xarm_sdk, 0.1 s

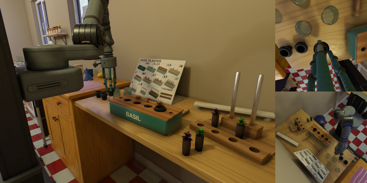R 462 215 104, 1 1 -100, 50 -87 0, 46. Base. Camera -111 -639 370, 66 69 -28, 72 -70 -2
arm.set_servo_cartesian([462.3, 215.5, 104.2, -179.8, -0.9, 30.1])
arm.set_gripper_position(305)
base.move(0.0, 0.0, 0.0)

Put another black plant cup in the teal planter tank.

arm.set_servo_cartesian([459.0, 177.3, 139.8, -179.8, -0.5, 30.3])
arm.set_gripper_position(287)
base.move(0.0, -0.2, 0.0)
